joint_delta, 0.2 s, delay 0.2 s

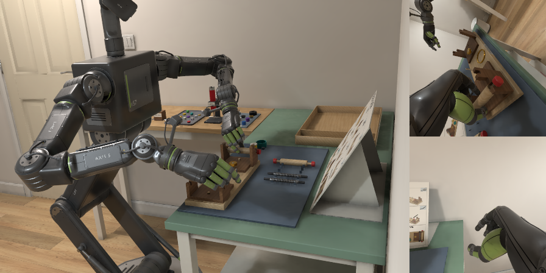R joints 14 63 -15 110 34 -35 74, 562 -340 175, 55 46 -70, 82 -44 36, 19, tips 15 23 124, 16 71 126, 7 44 74, -10 40 66, -22 39 59. L joints 75 60 -96 126 58 -35 -22, 416 120 78, 48 0 -88, -1 100 0, 16, tips 15 -25 125, 15 -69 126, 7 -43 74, -10 -41 66, -21 -38 59. Torso joints 406. Base. Camera 927 -1214 608, -41 85 -31, 91 41 -9

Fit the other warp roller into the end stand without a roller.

R502500499500501499500501t500500500i501500500m500500500r500500500l500500500 L606515510515637454457501t499501500i500499500m500500500r500501500l500499501 T499 B500500500
